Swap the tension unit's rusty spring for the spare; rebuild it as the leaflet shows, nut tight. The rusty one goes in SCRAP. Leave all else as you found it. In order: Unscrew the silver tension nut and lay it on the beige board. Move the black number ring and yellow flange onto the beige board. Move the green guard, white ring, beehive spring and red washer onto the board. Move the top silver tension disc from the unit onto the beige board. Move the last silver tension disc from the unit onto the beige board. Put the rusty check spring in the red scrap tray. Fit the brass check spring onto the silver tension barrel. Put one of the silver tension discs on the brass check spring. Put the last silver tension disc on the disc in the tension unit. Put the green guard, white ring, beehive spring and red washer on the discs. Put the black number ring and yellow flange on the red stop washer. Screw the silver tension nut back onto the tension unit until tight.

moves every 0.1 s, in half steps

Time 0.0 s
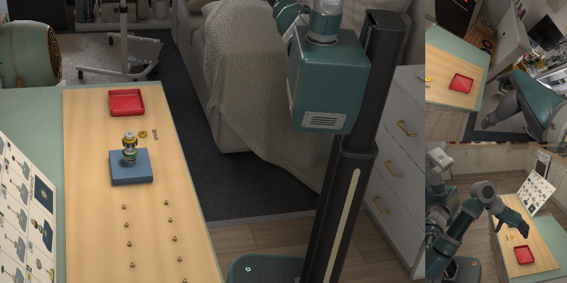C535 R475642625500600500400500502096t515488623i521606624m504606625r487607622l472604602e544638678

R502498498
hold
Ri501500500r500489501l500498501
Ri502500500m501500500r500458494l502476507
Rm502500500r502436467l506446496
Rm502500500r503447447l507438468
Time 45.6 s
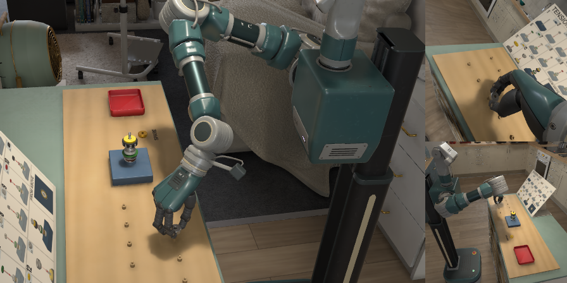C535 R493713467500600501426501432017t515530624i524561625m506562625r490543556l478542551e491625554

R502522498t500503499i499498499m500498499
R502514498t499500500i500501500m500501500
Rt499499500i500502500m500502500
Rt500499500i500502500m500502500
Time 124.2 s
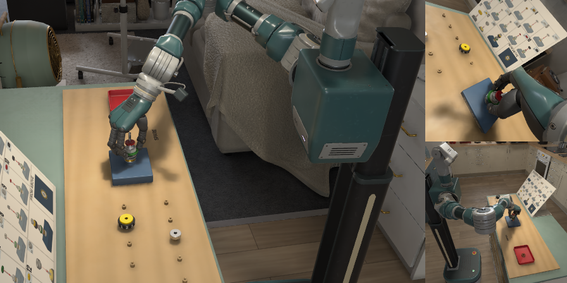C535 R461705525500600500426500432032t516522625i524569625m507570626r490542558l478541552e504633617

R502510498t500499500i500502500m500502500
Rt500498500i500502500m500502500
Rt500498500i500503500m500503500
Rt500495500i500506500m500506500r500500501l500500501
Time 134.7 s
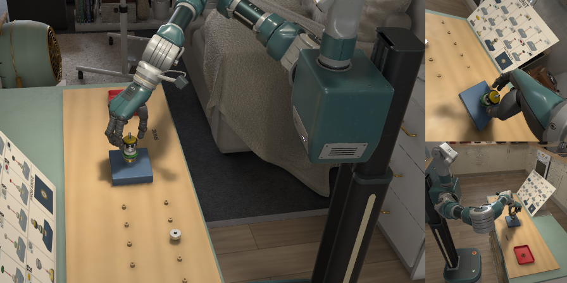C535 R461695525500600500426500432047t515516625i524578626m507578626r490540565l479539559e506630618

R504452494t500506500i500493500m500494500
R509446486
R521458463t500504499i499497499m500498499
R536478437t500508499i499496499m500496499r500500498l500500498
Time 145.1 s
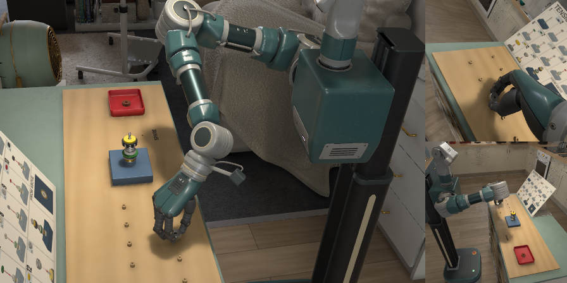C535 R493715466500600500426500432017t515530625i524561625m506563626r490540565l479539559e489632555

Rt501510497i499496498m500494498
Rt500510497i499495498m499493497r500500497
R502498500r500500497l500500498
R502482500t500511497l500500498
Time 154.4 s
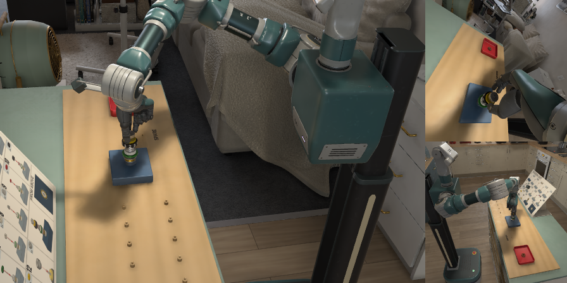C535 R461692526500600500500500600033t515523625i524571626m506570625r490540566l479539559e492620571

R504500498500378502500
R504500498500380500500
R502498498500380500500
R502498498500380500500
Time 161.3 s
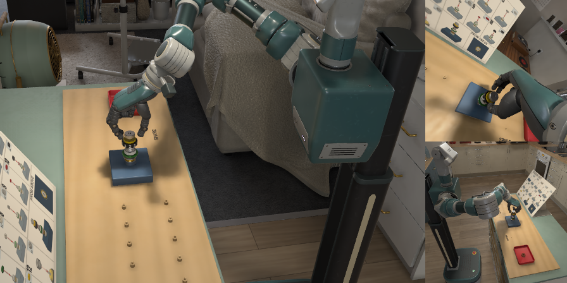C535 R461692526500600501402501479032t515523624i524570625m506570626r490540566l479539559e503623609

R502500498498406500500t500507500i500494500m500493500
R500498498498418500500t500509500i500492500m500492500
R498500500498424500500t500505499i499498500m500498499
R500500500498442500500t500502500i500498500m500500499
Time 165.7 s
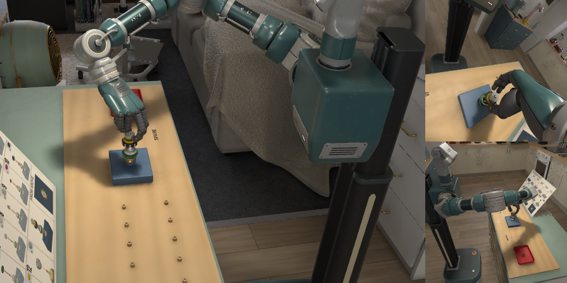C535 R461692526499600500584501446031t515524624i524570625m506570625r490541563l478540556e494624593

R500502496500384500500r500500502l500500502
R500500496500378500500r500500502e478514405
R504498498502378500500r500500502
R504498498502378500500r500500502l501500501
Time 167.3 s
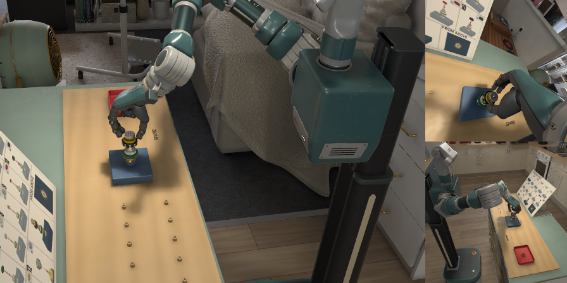C535 R461692526500600501401500514032t515523624i524571625m506570625r490540566l478539559e499616596

R504500498498388500500
R502498498498398500500
R500498498498408500500t500505500i500496500m500496500
R500500500498418500500t500510500i500490500m500491500
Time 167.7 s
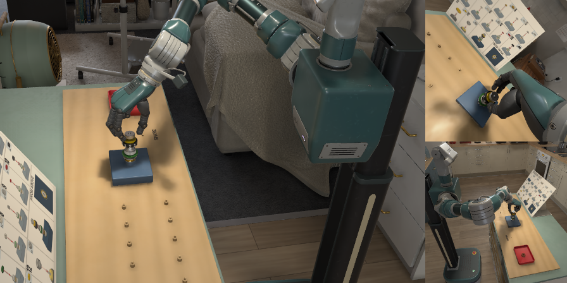C535 R461692526500600501417500444028t515525624i524569625m506568625r490540566l478539559e506623615

R500500500498424500500t500503500i499499500m500500501
R500498498498434500500t500506498i499498499m500498499r500501498l500500498
R500498498498460500500t501509497i499498499m500497498r500500497l501500497e502518512
R500498498498492500500t501514496i499493498m500492497r500500497
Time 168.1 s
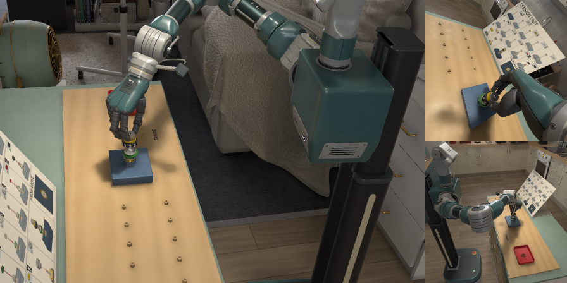C535 R461692526500600500444500417019t516531623i523564624m506565624r490540564l479539557e507629620

R502498498500532500500m500494499r500500497l501501497
R502500498500562500500r500500497e496488488
R502500498500576500500i500496499r500500497l501501498e485502481
R500500498500586500500r500500497l500500498
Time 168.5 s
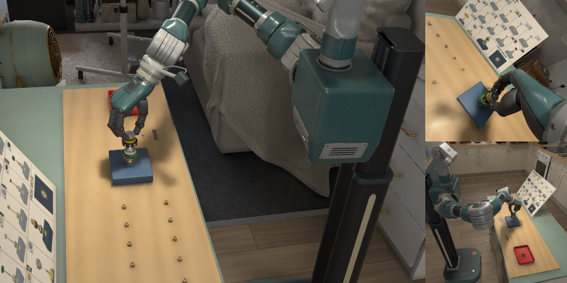C535 R461692526500600500414500449017t515532623i524563624m506564625r490540561l479540555e506627617

R500500498502594500500m500494498l500500498
R500500496502604500500r500501497l500500498
R500500498500614500500e462468400
R500500498500620500500
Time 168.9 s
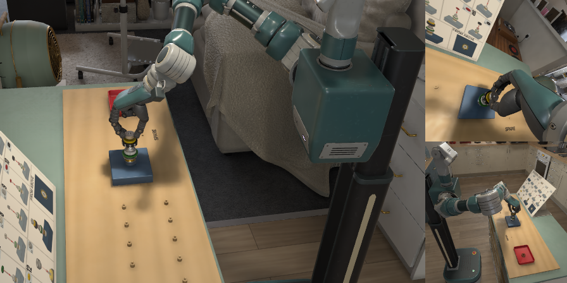C535 R461692525500600499403500524017t515531624i524563624m507564625r490541558l479540552e499621601

R500500500502622500500t502512497m499494498r499501498l500501499
R500500500502622500500e472498395
R502502500502622498500e484490399
R502500500502622498500e490494408
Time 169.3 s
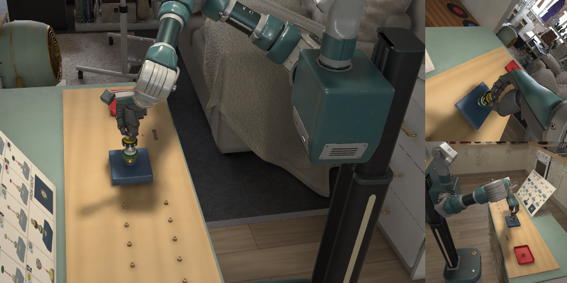C535 R461692525499600500458500591017t515531624i524562624m506564625r490542557l478541551e493619580

R502500500502622498500t502513496i499497500r500502499l500501499
R502500500500620498500
R502502502500620498500e485532467
R504502502500622500500
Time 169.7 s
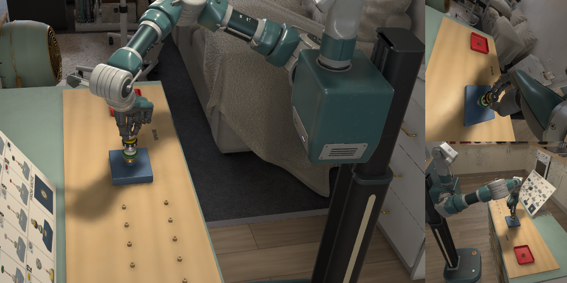C535 R460692526499600501543500590017t516531624i523562625m506564625r490543556l478542551e491623569

R504500500500622500500
R504500500498622498500
R504500500498622500500e495518538
R504500500498622500500
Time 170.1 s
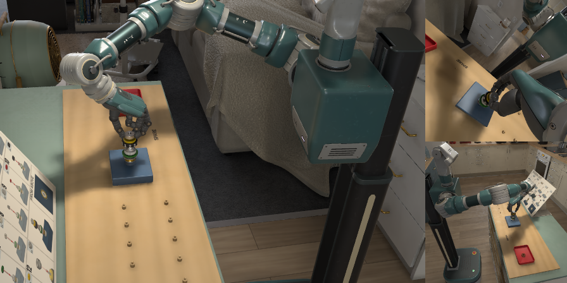C535 R460692526499600501597501524017t516531624i523563625m506564625r490543556l478542551e489627573

R504500500498622500500
R504500500498622500500
R504500498498622500500
R504500498496598500500t501506499i500498500m500497499
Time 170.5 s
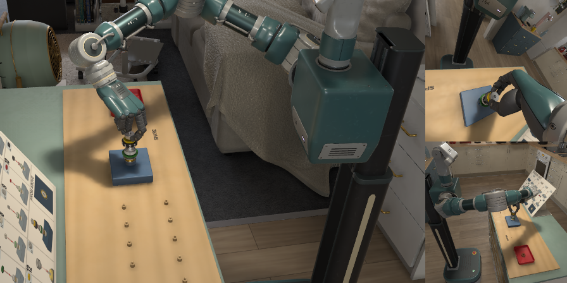C535 R461692526500600502581501441016t516532624i523563625m506564625r490543556l478542551e493626590

R502500498496556500500t500499500i501500500m500499500
R502500496498522500500i500501500m500501500
Rt500498500i500502500m500501500
Rt500498500i499503500m500502500
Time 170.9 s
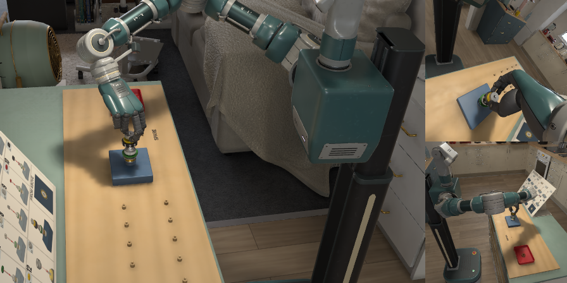C535 R461692526500600501570500429020t515529624i524564625m506565625r490543556l478542551e495625596

Rt500498500i500504500m500503500
R502498498t500495500i500505500m500504500r500498504l500499503
Ri500505500r500499503
Ri500503500m500503500r500498507l501498506
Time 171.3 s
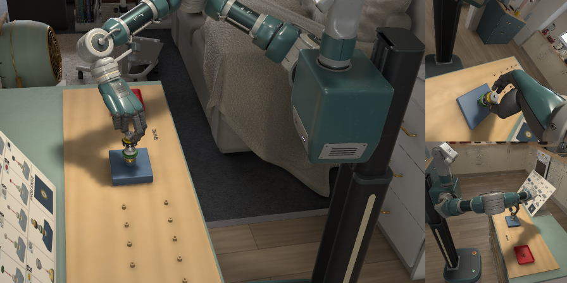C535 R461692526500600500570500429030t515525624i523569625m506569625r490542559l478541553e495625597

R500498496r500500504l500499503
Rt500499500r500500504
Rr500500502l500500502
Rr500500502
Rr500500502
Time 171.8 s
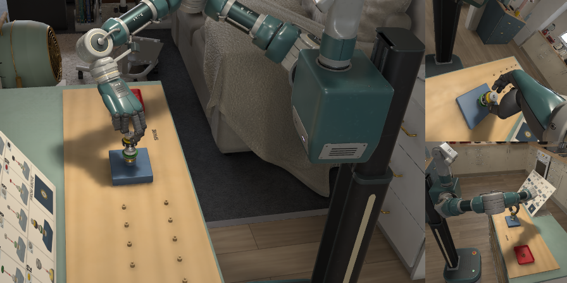C535 R460692526500600500570500429032t515524624i523570625m506571625r490541564l478540557e495625596

R502500498500492502500r500500502l501500502
R502500498500450502500r500499501
R502500498500406500500r500499501
R502500496500384500500l500499501
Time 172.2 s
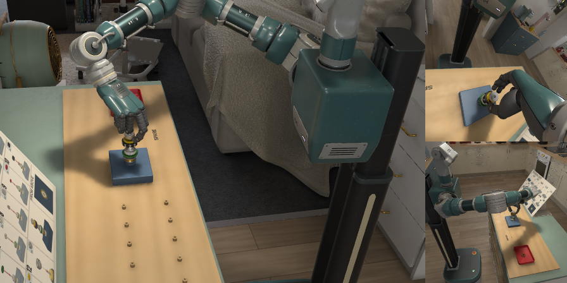C535 R460692526499600500590501457032t515523624i523570625m506571625r490541566l479540559e492628589

R504498496500378500500e478510405
R506498498502376500500
R504498498502378500500
R504498498502378500500
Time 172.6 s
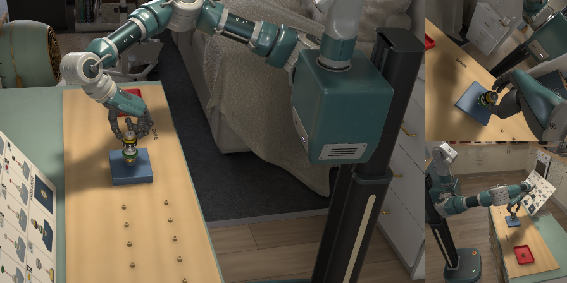C535 R460692525499600499590501543032t515523624i523570625m506571625r490540566l478539560e489629573

R504500498502378500500e507478470
R504498498502376500500
R502498498502376502500
R502498498502378502500e521452515
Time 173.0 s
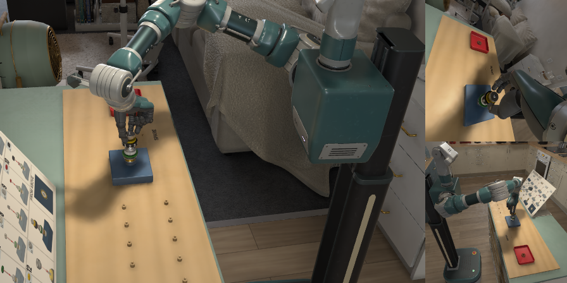C535 R461692525500600499522501598032t515523624i523570625m506571625r490540566l478539560e490624570

R504498498500380500500e527444527
R504498498502380500500
R504498498500378500500
R502498498500378500500
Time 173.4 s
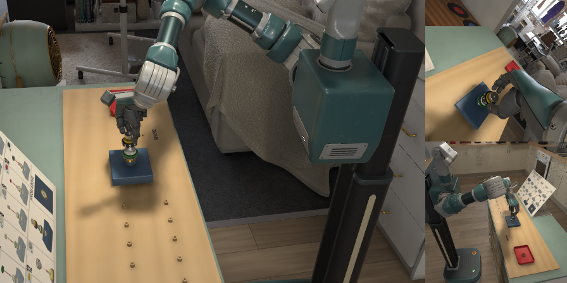C535 R461692525500600500438500578032t515523624i523570625m506571625r490540566l478539560e495615580

R504498500500380500500
R504500498500380500500
R504498498498382500500
R502498498498390500500
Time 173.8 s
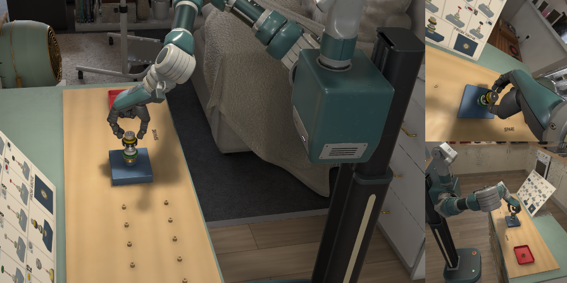C535 R461692525500600501400500501032t515523624i523570625m506571625r490540566l478539560e501619603

R502500500498398500500e535538587
R502500500498408500500t500505500i500495500m500495500
R500498500498418500500t500510500i500490500m500489500
R500498498498424500500t500503500i500499500m500499500
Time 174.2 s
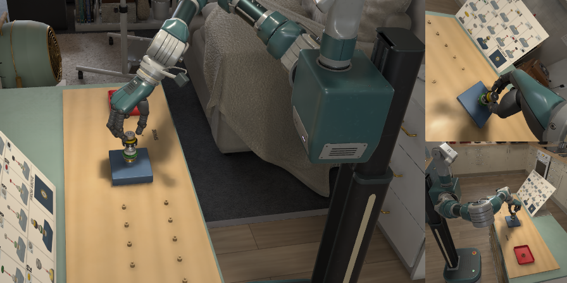C535 R461692526500600501422500437024t515527624i523566625m506566625r490540566l478539560e507626617

R500500498498436500500t500507499i500498500m500498499r500500498l501501498
R500500500498464500500t501509497i499498498m500497497r500500497
R500498500498498500500t501512497i499495499m500494498l501500497e502500504
R502498498498536500500t500512497i499494499m500494499r500500497l501500497
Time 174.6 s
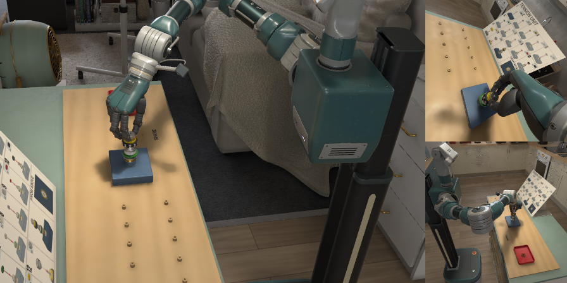C535 R461692526499600500443500418018t516531624i523564625m506564624r490540564l479540558e507629620

R502500496500562500500t500510497i500495499m500495499r500500497e494490488
R502500496500576500500t500507498i500497499m500497499l500500498e483504479
R500500498500586500500m500496499r500500497l500500498
R500500498500596500500t501509497l500500498
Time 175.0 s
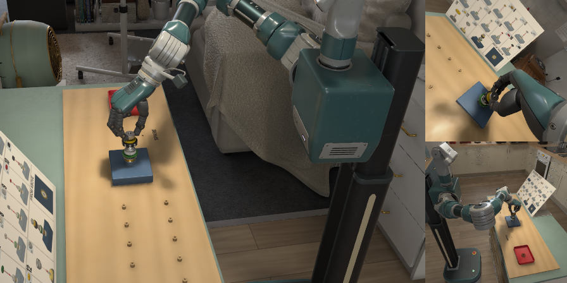C535 R461692526500600500409500458017t515531624i523563625m506564625r490540561l479539555e504627615

R502500498502606500500t501511497i499496499m500495498r500501497l500501498
R502500498502614500500t501512497m500495498l500501498e462464396
R500500498502620500500t501512497i499495499m500494498r500501498l500501498
R500500498502622500500
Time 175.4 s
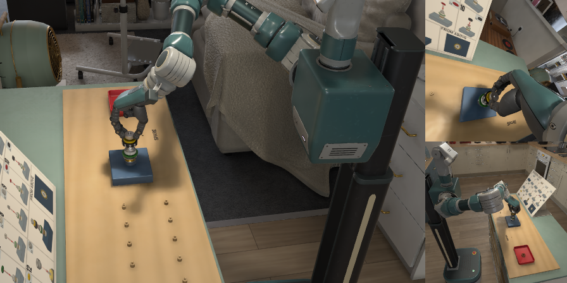C535 R461692525499600499407500537017t515531624i523562625m506564624r490541558l479541552e497621595

R502500500502622498500r500501499l500501499e472500399
R502500500500622498500t502513496e486488401
R502500500500622498500
R502500500502622498500r499501499
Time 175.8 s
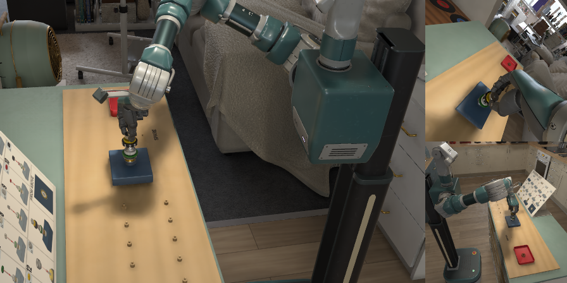C535 R461692525499600499470500596017t515531624i523562625m506564625r490542557l478541551e492620576

R502502500500620498500
R504502500500620500500
R504500500500620500500
R504500500500620498500
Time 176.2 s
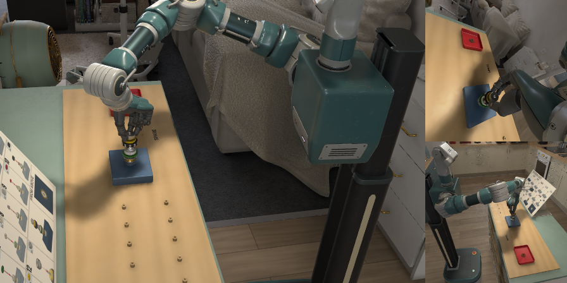C535 R460692526499600500555501583017t516531624i523562625m506564625r490543556l478542551e489627570

R504500500500620498500
R504500498500620500500
R504500498500622502500e504506558
R504500498498622502500
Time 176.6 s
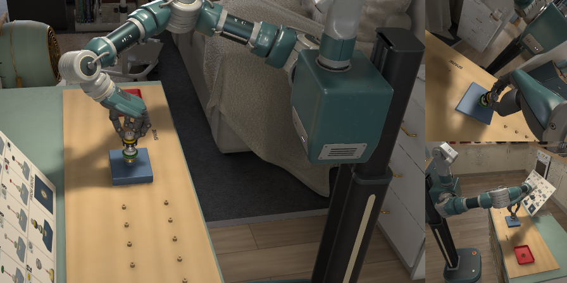C535 R460692526499600501600501510017t516531624i523562625m506564625r490543556l478542551e489630578

R504500498498620500500
R504500498498620500500t502512497i500496499e528486595
R504500498498592500500t501506499i500498500m500497499
R504500498498550500500t500499500i499500500m500499500
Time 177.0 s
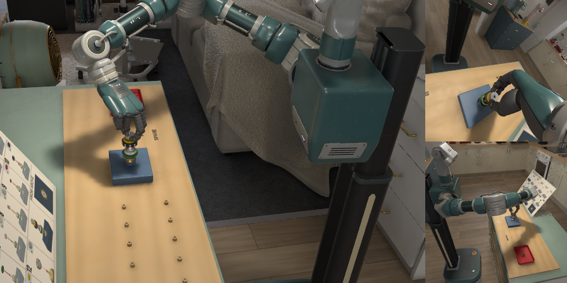C535 R461692526500600500575500434017t516531624i524562625m506564625r490543556l478542551e494628596

R502500496500518502500i500501500m500501500
R502500496500504502500t500499500i500502500m500502500
R502500498t500499500i500503500m500503500
Rt500497500i500504500m500504500
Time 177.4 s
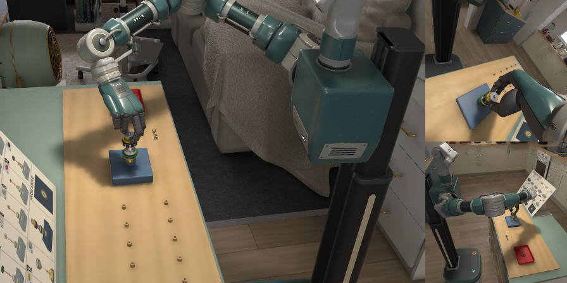C535 R461692526500600500570500428021t516529624i523564625m506566625r490543556l478542551e495627598

Rt500495500i500505500m500504500r500498503l500499503
Rt499495500i500504500m500503500r500498506
Ri500503500r500498506l501498506
Rm500501500r500500503
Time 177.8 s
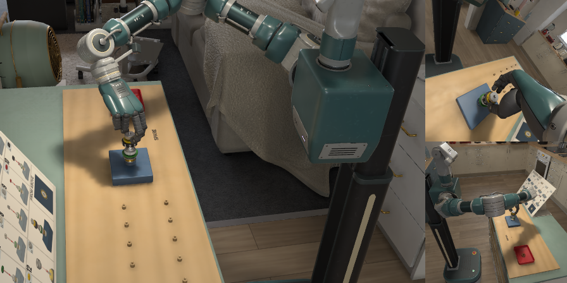C535 R461692526500600500570500429031t515524624i523569625m507570625r490540561l478540555e495627598

Rr500500502l500500503
Rr500500502l500500502
Rl500500502
Rr500500502
R504500500500488500500r500500502
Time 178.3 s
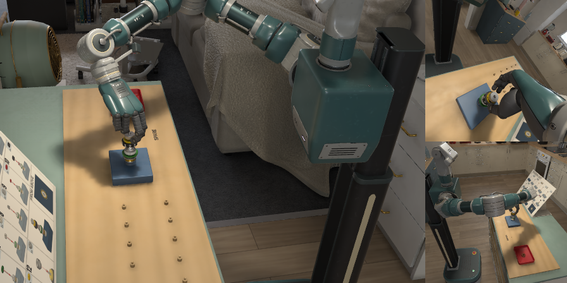C535 R461692526500600500570500429032t515523624i523570625m507570625r490540564l478539559e495627598

R502500500500446500500
R502500498500402500500
R500500494502382500500
R502500494502378500500e478508401
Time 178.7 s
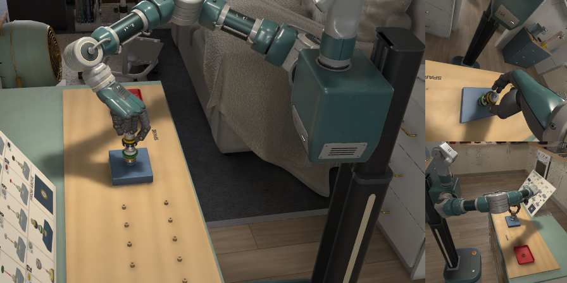C535 R461692526499600500598500480032t515523624i523570625m507570625r490540566l478539559e490631585

R504498498500378500500
R504498500502378500500
R504498500502376500500
R502498498502376500500e507476466
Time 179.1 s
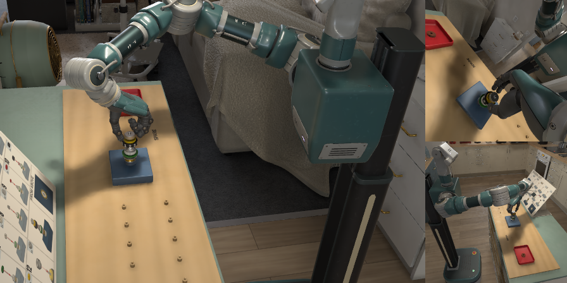C535 R461693526500600499577500564032t515523624i523570625m507570625r490540566l478539559e488630571

R502498498502378502500e517450479
R502498498502378502500
R504498498500378500500
R502500500500378500500
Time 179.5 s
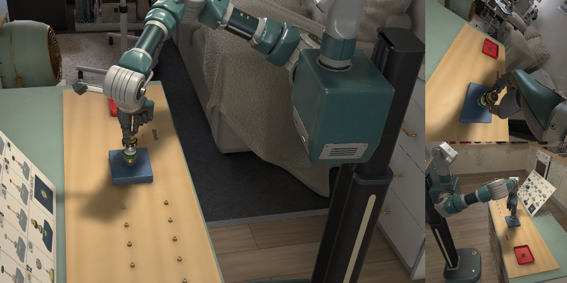C535 R461693526500600500498500600032t515523624i523570625m507570625r490540566l478539559e491621572

R502498498500378500500
R504498498500380500500
R504498498500380500500
R504498498500380502500e528502601
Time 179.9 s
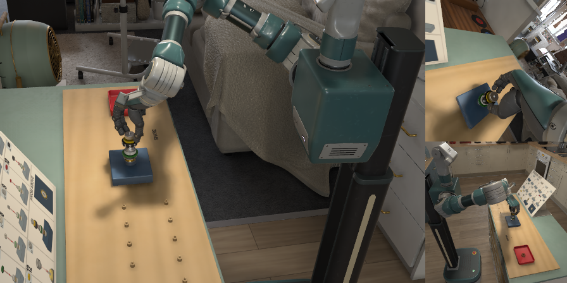C535 R461692526501600500421500561032t515523624i523570625m507570625r490540566l478539559e495618587

R504498498498380502500
R504498498498380500500
R502498500500388500500e538534602
R502500500500396500500t500501500
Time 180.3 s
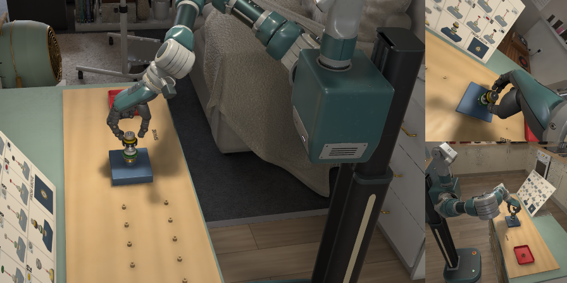C535 R461692526500600501402500479032t515523624i523570625m507570625r490540566l478539559e503623609

R502500498498406500500t500507500i500494500m500494500e532522561
R500500500496418500500t500511500i500490500m500489500
R498496500496426500500t500504499i500499500m500498500
R500498500498442500500t501506498i500500499m500498498r500500498l501500498
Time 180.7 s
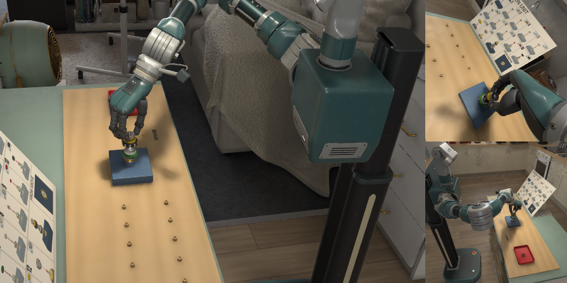C535 R461692526499600501434500425019t515530624i524564625m507565626r490540566l478539559e507628619

R500500498498470500500t501508496i499498498m499497497r500500497
R502500498500506498500t501510497l501500497
R502500498500542498500t500508498r500500497
R502498496500566500500t499506499i500498500m500497500r500500497l501500498e493492486
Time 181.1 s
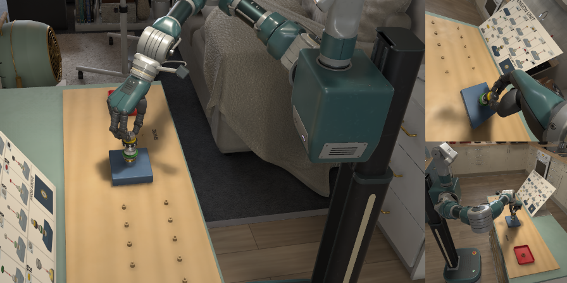C535 R461692526500600500434500425017t516532623i523564624m506565624r490540563l479540556e507628619

R502498498500578500500l500500498
R500500498500588500500t500507499i500497500m500496499r500500497l500500498
R500500498500596500500t501508498m500494498l500500498
R500500496502604500500i499496499r500501497l500501498
